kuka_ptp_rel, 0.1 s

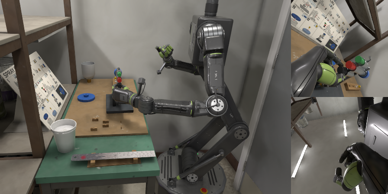R joints -24 13 -10 130 -45 57 -35, 289 -51 306, 64 30 70, -51 85 10, 5, tips 18 33 106, 18 62 108, 7 44 74, -10 40 66, -21 39 59. L joints -10 32 7 99 121 -39 2, 458 247 148, 26 -97 1, -97 -26 1, 6, tips 11 -32 125, 19 -61 126, 7 -45 69, -10 -41 62, -21 -40 56. Torso joints 454. Base. Camera 242 1243 534, 7 -91 -40, -99 -10 4

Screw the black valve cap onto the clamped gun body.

L: GRIP(0.0)
L: SET_thumb({thumb_x -1.5, thumb_y -2.1, thumb_z 1.2})
